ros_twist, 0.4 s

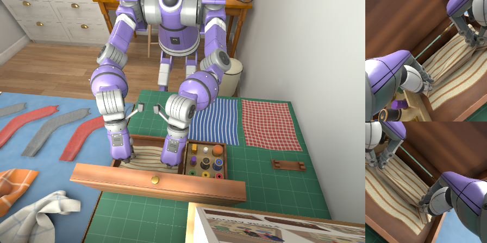R 733 -71 804, -15 -3 -99, 97 19 -15, 0, tips 16 38 125, 24 50 126, 8 48 126, -10 43 55. L 734 79 802, -15 3 -99, -97 18 16, 0, tips 15 -39 125, 25 -50 126, 7 -51 127, -10 -44 55. Base. Camera 978 147 1379, -58 -7 -81, -11 99 0

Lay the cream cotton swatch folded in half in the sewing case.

right_twist: {linear: {x: -0.006, y: 0.001, z: -0.025}, angular: {x: 0.06, y: -0.27, z: 0.00}}
right_gripper: {position: 0.000}
right_thumb: {thumb_x: 0.000, thumb_y: 0.000, thumb_z: 0.000}
right_index: {index_x: 0.000, index_y: 0.000, index_z: 0.000}
right_middle: {middle_x: 0.000, middle_y: 0.000, middle_z: 0.000}
right_ring: {ring_x: 0.000, ring_y: 0.000, ring_z: 0.000}
left_twist: {linear: {x: -0.007, y: 0.002, z: -0.025}, angular: {x: -0.05, y: -0.27, z: 0.00}}
left_gripper: {position: 0.000}
left_thumb: {thumb_x: 0.000, thumb_y: 0.000, thumb_z: 0.000}
left_index: {index_x: 0.000, index_y: 0.000, index_z: 0.000}
left_middle: {middle_x: 0.000, middle_y: 0.000, middle_z: 0.000}
left_ring: {ring_x: 0.000, ring_y: 0.000, ring_z: 0.000}
cmd_vel: {linear: {x: 0.000, y: 0.000}, angular: {z: 0.000}}
